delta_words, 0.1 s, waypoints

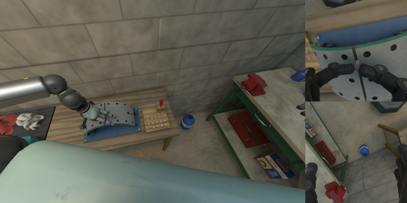R 537 291 144, 0 100 0, -98 0 17, 126, tips 0 -75 145, 23 74 147, 0 74 147, -23 74 147. L -310 610 275, 13 99 2, -99 13 8, 5, tips 0 13 129, 23 -86 142, 0 -10 131, -23 -78 145. Base. Head 10 56. Camera 1651, 0 83 56, 100 0 0

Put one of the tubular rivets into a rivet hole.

R right 2 down 1 away 1 L left 15 down 5 near 1 cw 1 tipleft 1 close 5t500496498i500501500m500507496r500500500 B500500500 E499500
